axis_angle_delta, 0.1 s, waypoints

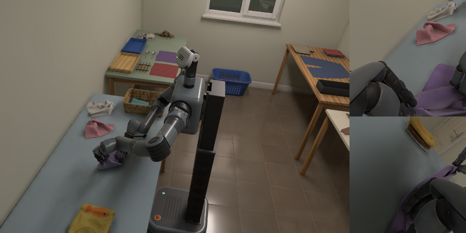R 399 131 821, 18 0 -98, 20 98 4, 31, tips 17 23 124, 26 71 125, 6 70 124, -15 71 121. L 465 273 928, -9 -15 -98, -86 50 0, 0, tips 14 -34 123, 24 -49 125, 6 -49 124, -13 -47 121. Base. Camera -18 1423 2098, 7 -82 -57, -98 -15 9

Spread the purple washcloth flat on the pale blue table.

right position: -0.3 -0.2 -0.5; rotation: -0.15 -0.92 0.36 7.6; gripper: 3.3; thumb: 0.0 0.0 -0.1; index: 0.0 0.0 0.1; middle: 0.0 0.3 0.2; ring: 0.0 0.0 0.0
left position: 0.0 0.0 -0.1; gripper: 0.1; thumb: 0.6 -3.1 -1.3; index: -0.2 1.9 -0.9; middle: 0.0 0.9 -0.4; ring: -0.1 0.0 0.0
base: 0.0 0.0 0.0
